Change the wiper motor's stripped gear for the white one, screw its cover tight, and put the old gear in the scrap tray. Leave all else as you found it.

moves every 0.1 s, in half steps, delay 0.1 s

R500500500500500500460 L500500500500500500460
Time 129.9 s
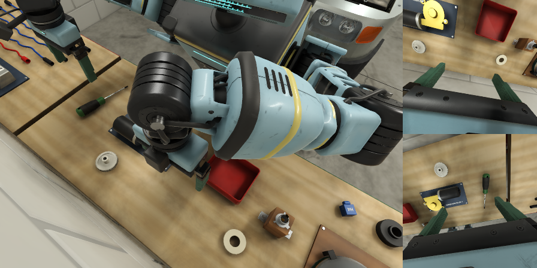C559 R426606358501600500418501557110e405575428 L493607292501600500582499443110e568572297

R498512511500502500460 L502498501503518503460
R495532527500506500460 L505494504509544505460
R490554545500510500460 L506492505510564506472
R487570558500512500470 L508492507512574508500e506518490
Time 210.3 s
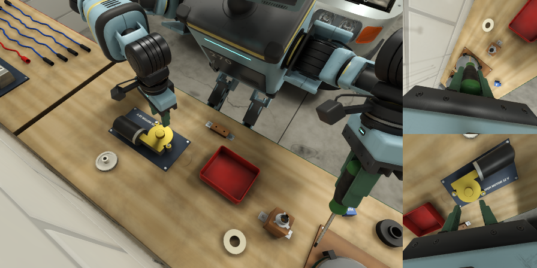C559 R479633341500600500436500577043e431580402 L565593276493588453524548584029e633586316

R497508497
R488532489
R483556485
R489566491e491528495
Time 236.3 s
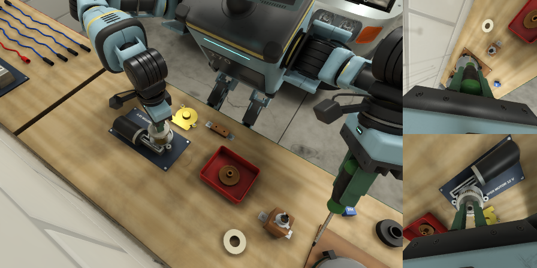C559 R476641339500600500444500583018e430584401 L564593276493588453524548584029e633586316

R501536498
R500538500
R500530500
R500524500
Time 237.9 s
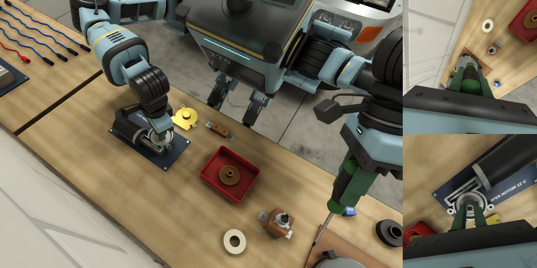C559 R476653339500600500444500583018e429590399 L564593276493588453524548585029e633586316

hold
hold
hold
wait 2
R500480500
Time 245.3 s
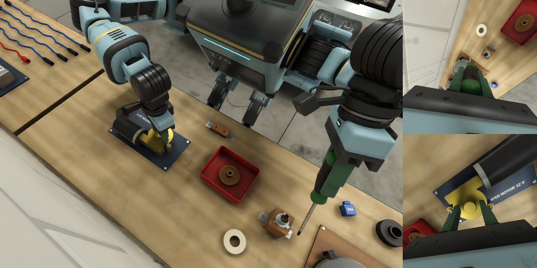C559 R477651339499600499441500581046e429590400 L553594283494591459533541585029e624582313

R500470500 L395512568516522488500e415460484
R496442502 L394512569516522490500e410466487
R478428516 L395510568518522492500e404474490
R457430534 L395510568518522492500e400478495
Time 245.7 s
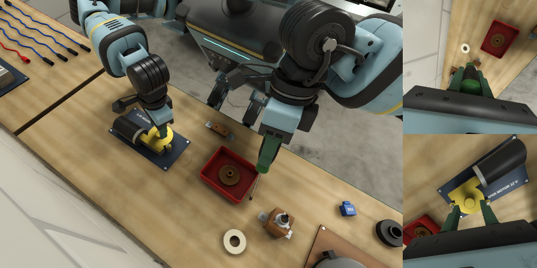C559 R476643339499600499441500581046e429587400 L533597296496595469548529583029e610576311

R434446551501500498500 L394510569517522493500e399482499
R418466563 L395512568517524493500e397486505
R409478570 L395510568517524493500e396490512
R408480571 L395510568518522495500e393496518
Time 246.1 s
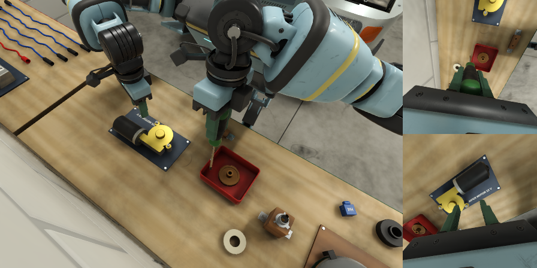C559 R461633351499600499441500581046e421582414 L511599311498598483563515576029e587572310

R408478571501500498500 L397510569517522496500e394500524
R409478570 L401514564517522496500e398508528
R409478570 L417530555513520498500e418514524
R412480569 L439548539510514498500
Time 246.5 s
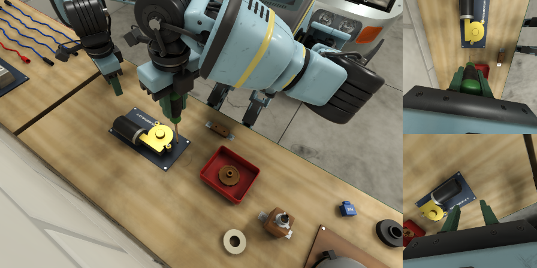C559 R440628366500600499441501581046e411584435 L489602326500600496575503566029e564572316

R418478563 L469554520506508500500
R426482557503502500500 L490550505
R442486545 L498528499
R458490532e498504536 L501508498
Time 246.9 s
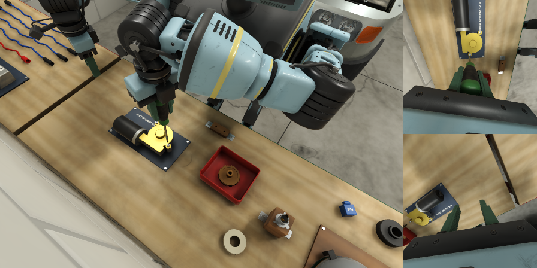C559 R423624379501600500442501582046e407589452 L482613330500600499578500562029e556577316

R477494517
R493498505500500500500
L500500500
hold
hold
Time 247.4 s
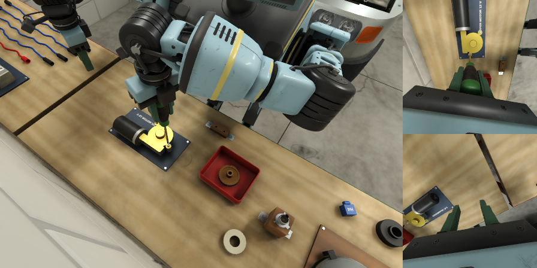C559 R419623382501600500442501581046e407589456 L482613330500600499578500562029e556578316

hold
L501506498
L501514498502500501500
L500520500
L500518500
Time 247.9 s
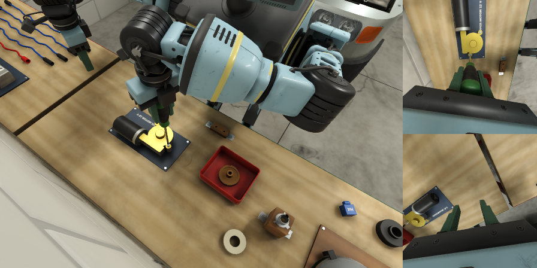C559 R419623382501600500442501581046e407589456 L483616330500600500578500562029e557579315

L500510500
hold
hold
hold
hold
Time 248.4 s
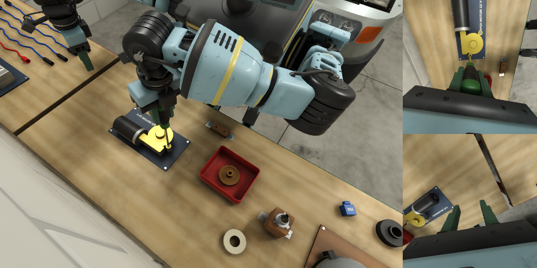C559 R419623383500600500442501581046e407589456 L483616330499600500578501562029e557580315

L500508500500548500500
L499508502500598500500e494518495
L499508502500618500500e495514496
L499508502500620500500
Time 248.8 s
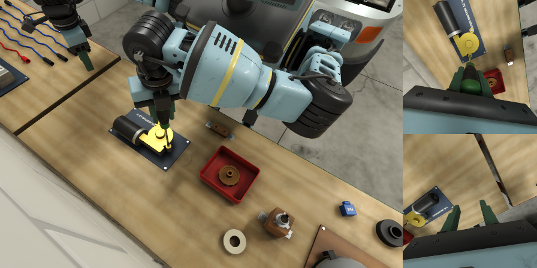C559 R419623383501600500442501581046e407589456 L483616330499600500598501521029e556581314

L500508500500622500500
L500508500500622500500
L500508500500620500500e497520495
L500508500500620500500e495518496
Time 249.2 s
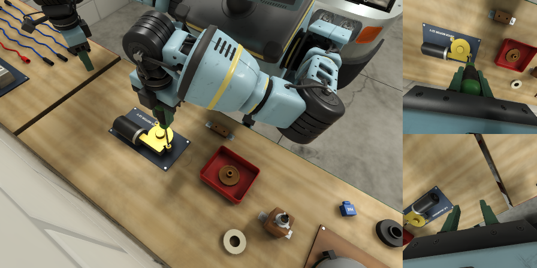C559 R419623383500600500442501581046e407589456 L483616330499600500577501436029e555585313

L500508500500620500500e495520496
L500508500500620500500e495520496
R500500500 L500508500500620500500e494516498
L500506500500620500500e493514499
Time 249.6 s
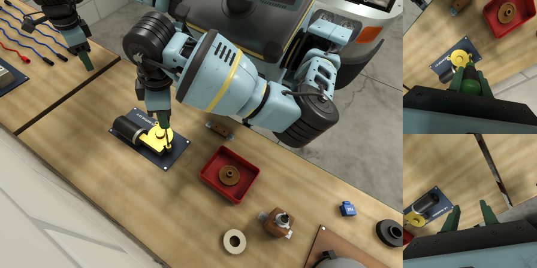C559 R419623383500600500442501581046e407589456 L483617330499600501488501401029e554589313

L500506500500620500500
L500506500500620500500
L500506500500620500500e496512499
L500506500500620500500
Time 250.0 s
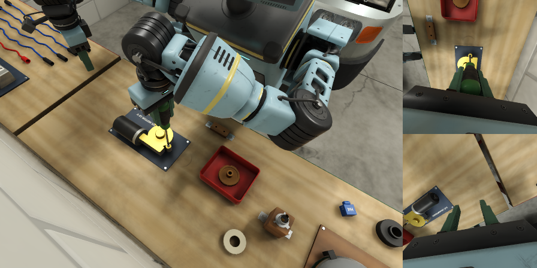C559 R419623383500600500442501581046e407589456 L483617330500600501422500438029e553591312

L500506500500616500500
L499506502500612500500e499496502
L499506502500614500500e504488501
L500506500500618500500
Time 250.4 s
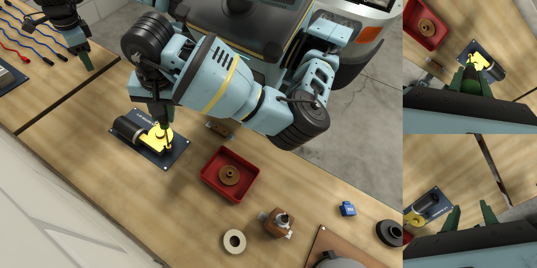C559 R419623383501600500442500581046e407589456 L483617330500600500402500519029e552592313

L500506500500620500500e498508499
L498506499500616500500
L498506499500578500500
L500506500500532500500
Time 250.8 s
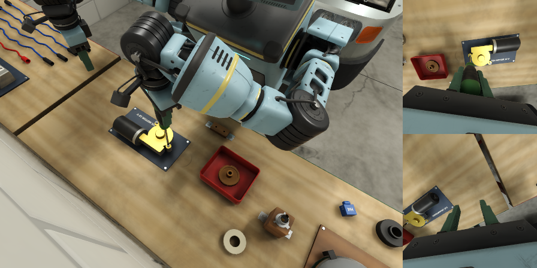C559 R419623383500600500442501581046e407589456 L482617330500600500449500586029e552592313

hold
hold
L500498500e508492499
L501490498502492501500e510478501
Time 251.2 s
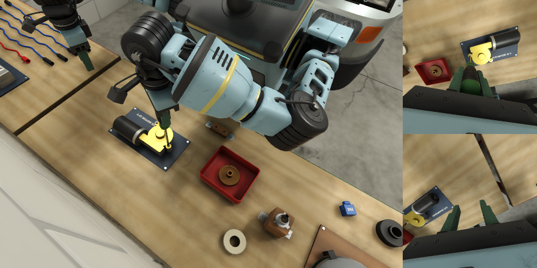C559 R419623383501600500442501581046e407589456 L483617330500600500454500589029e551593313

L501490498502450501500e516462503
L500494500500406500500e514464505
L499498502500386500500
L499498502500382500500e505482504
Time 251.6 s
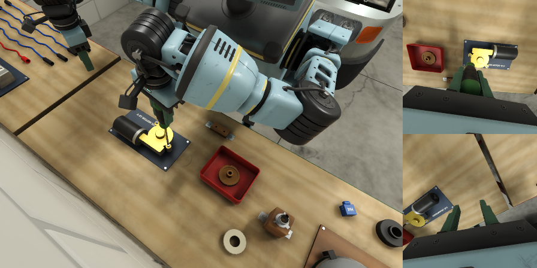C559 R419623383500600500442501581046e407589456 L483615330500600500419500559029e554586313

L500500500501380498500
L500498500501380498500e507484504
L500500500501382498500
L500498500500382500500e509478505
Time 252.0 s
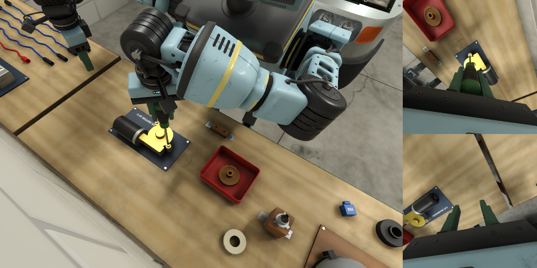C559 R419623383501600500442501581046e407589456 L483615330500600500407500463029e555582314

L500500500500382500500
L500498500500380500500e508478507
L500500500503380500500
L500500500503382500500e508480507
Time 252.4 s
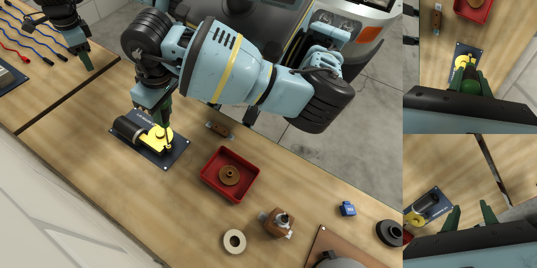C559 R419623383501600500442501581046e407589456 L483615330500600500460500408029e556579315

L500500500501382498500
L500498500501380498500e506476511
L498500499500382500500
L500498500500382500500e506476511
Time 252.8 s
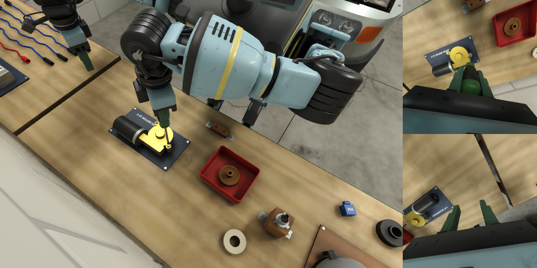C559 R419623383501600500442500581046e407589456 L482616330500600500556500417029e558573317

L500498500501382498500
L500500500503380500500e508474512
L500500500502380501500
L502498501500384500500e507468519
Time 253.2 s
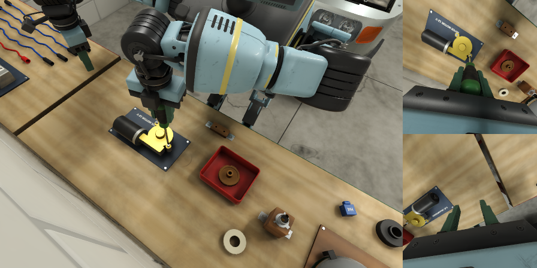C559 R419623383501600500442501581046e407589456 L482616330500600501598501481029e559569319

L500500500501400498500e503466524
L499500502501420498500
L500506500500454500500
L500514500500492500500
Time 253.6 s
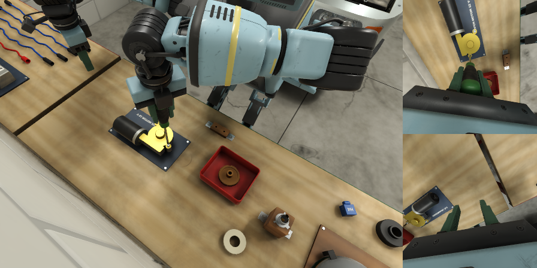C559 R419623383501600500442501581046e407589456 L482616330500600501588500547029e560563323

L500510500500548500500
L499506502500596500500e498522485
L500504500500616500500
L500504500502620501500
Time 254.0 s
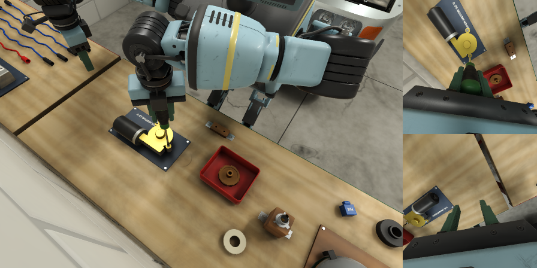C559 R419623383501600500442501581046e407589456 L483617330500600500600500505029e560565322

L500504500502620501500e497528482
L500504500500622500500
L500504500499622502500
L500504500500620500500e498526487
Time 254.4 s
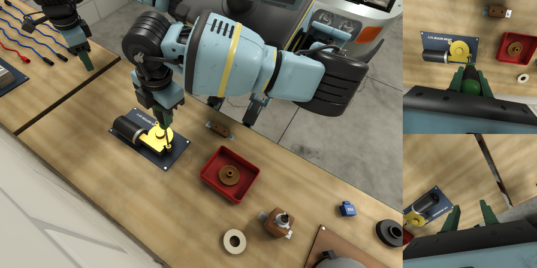C559 R419623383501600500442501581046e407589456 L482617330500600500566500425029e559571318

L501504498500620500500
L500504500500622500500e495524490
L500504500500622500500
L500504500499622502500e495524490
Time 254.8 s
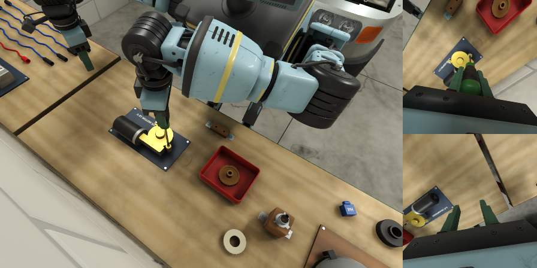C559 R419623383501600500442501581046e407589456 L482617330500600500473500404029e557578316

L501504498499622502500
L501506498499620502500e497520492
L498506499500620500500
L498506499500622500500
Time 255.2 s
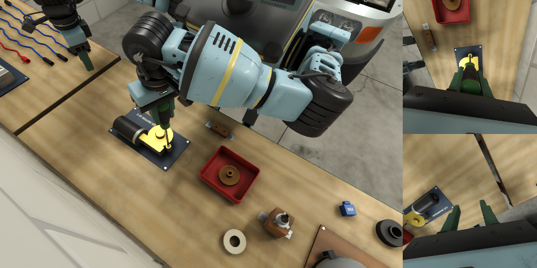C559 R419623383500600500442501581046e407589456 L483617330500600500413500451029e556581314

L500506500499622502500e498520493
L501506498500620503500
L501506498500620503500e495520493
L498506499500618500500e500510497
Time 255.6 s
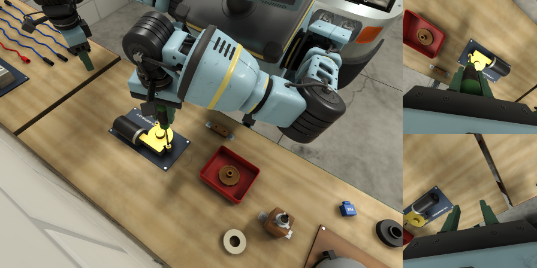C559 R419623383500600500442501581046e407589456 L483617330499600500412500547029e555586313

L498506499500604500500e506486502
L498506499500584500500e512474505
L500506500499550502500
hold
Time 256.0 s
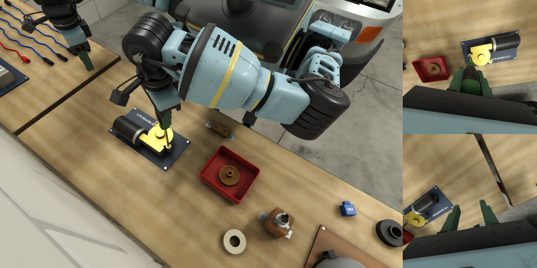C559 R419623383500600500442501581046e407589456 L483617330500600500452500588029e556582314

hold
hold
L498498499501500498500
L498492499501492498500
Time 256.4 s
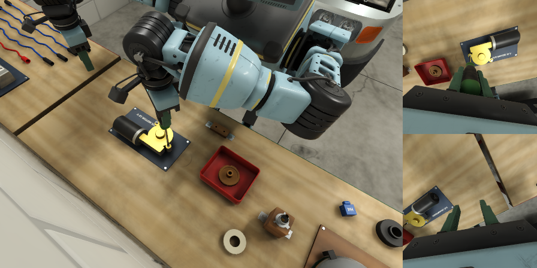C559 R419623383501600500442501581046e407589456 L483617330500600500454500589029e556582314

L498490499501450498500
L500494500501406498500e505480507
L500498500501386498500
L500498500500382500500e510478506
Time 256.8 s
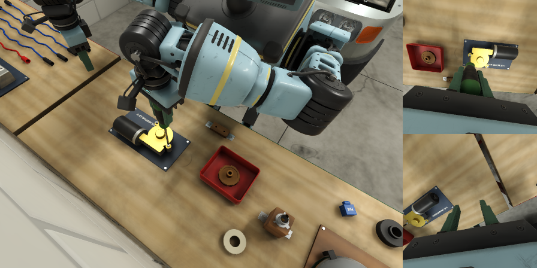C559 R419623383501600500442501581046e407589456 L483616330501600501419500559029e556580315

L500500500500380500500
L500500500501380498500e509478508
L502498501503382500500
L500498500500382500500e511476509
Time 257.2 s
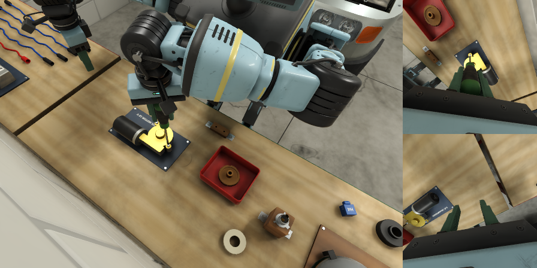C559 R419623383501600500442501581046e407589456 L483616330500600501404500473029e558575316

L500500500501380498500
L500500503501380498500e507472514
L499500502501382498500
L500498500500382500500e507470517
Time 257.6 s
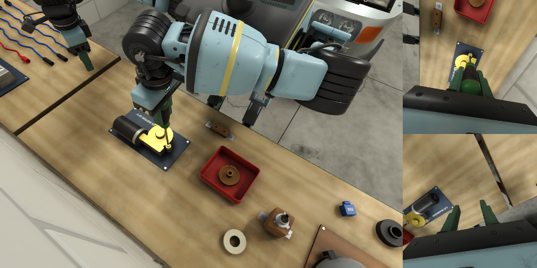C559 R419623382501600500442501581046e407589456 L483616330499600501461500408029e559570319

L500500500500382500500
L500498500503382500500e506470521
L499500502503382500500
L499498502500380500500e502470525
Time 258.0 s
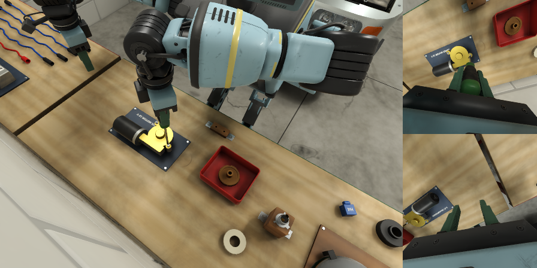C559 R419623383501600500442500581046e407589456 L483616330499600501547501412029e560564322

L500500503501380498500
L500498500501382498500e499470528
L500498500500382500500
L500500500500384500500
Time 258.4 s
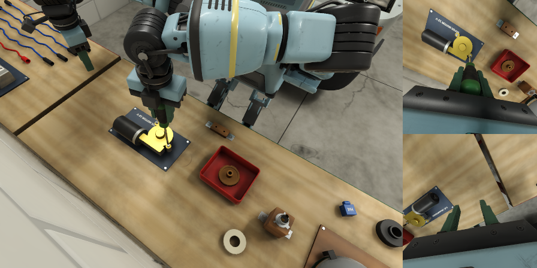C559 R419623383501600500442501581046e407589456 L483616330500600499598500481029e560558328

L500500500500400500500e498494506
L500500500501420498500e499514486
L501508498502454501500e500520479
L500514497502492501500e501526474
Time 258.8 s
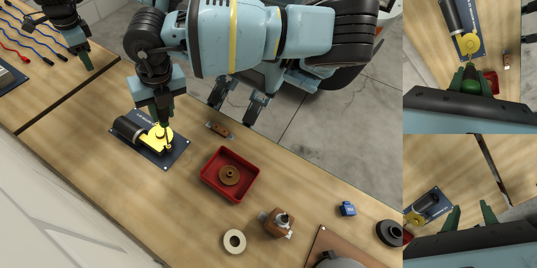C559 R419623383501600500442501581046e407589456 L483616330500600499588500547029e560556329

L500510500500548500500e499548459
L500506500499594502500
L500506500502616501500
L498506499500620500500
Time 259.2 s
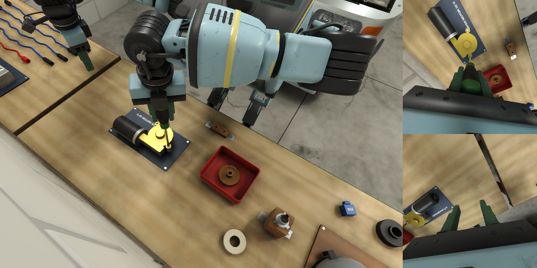C559 R419623383501600500442501581046e407589456 L483617330499600499600501505029e560564323

L500506500499620502500e497526482
L501506498500622503500
L500506497500622500500
L498506499500622500500e493528486
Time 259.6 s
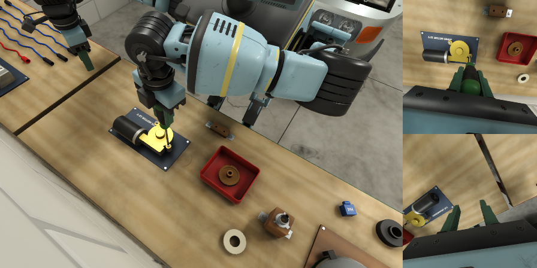C559 R419623383500600500442501581046e407589456 L483617330499600500566501425029e560571318

L498506499499620502500
L500506500499620502500e496524489
L498506499499622502500
L498506499500622500500e494524492
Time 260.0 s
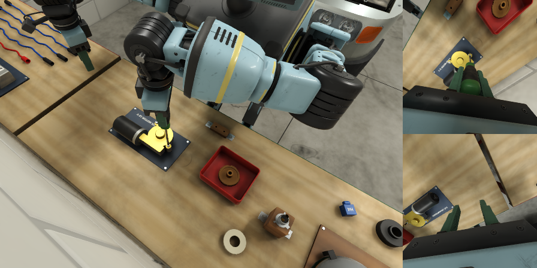C559 R419623383501600500442501581046e407589456 L483617330499600500484500401029e558576316

L498506499500622500500
L500506500499622502500e495520493
L500506500499620502500
L498506499500620500500
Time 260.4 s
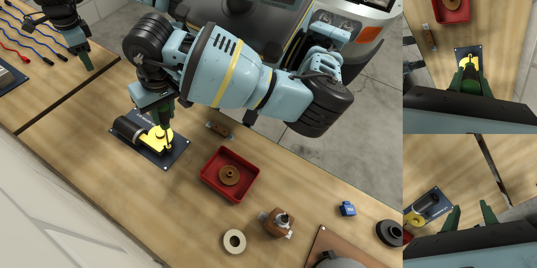C559 R419623383501600500442501581046e407589456 L483617330500600501413500451029e557581314

L498506499500622500500e493520496
L500506500500622500500
L500506500499622502500e495516496
L500506500499618502500e494510498
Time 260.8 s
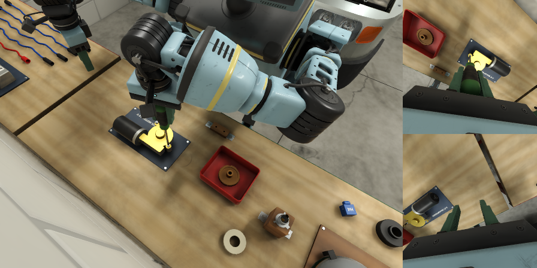C559 R419623383500600500442501581046e407589456 L483617330500600500412500547029e555585313

L500506500500604500500e506486502
L499506502500584500500e508472507
L500506500500548500500
L500506500500518500500
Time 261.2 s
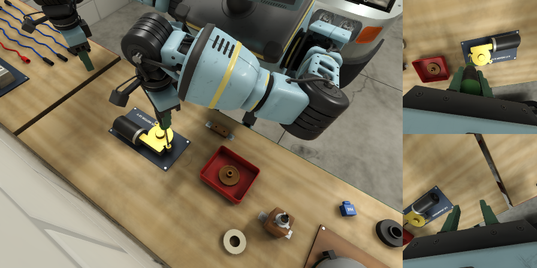C559 R419623383500600500442501581046e407589456 L483617330500600500452500587029e556583314

hold
hold
L500498500
L498490499500492500500
L500490500501450498500e502484507
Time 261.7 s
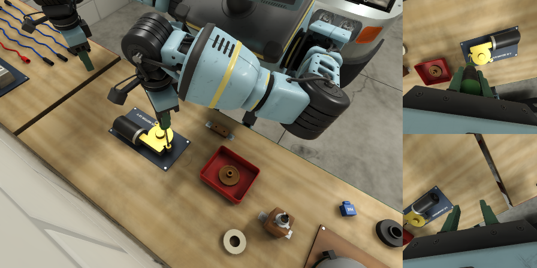C559 R419623383501600500442501581046e407589456 L483617330500600500454500589029e556582314

L500496500501406498500e505480507
L500498500500386500500
L500498500500382500500e508478507
L502500501501382498500
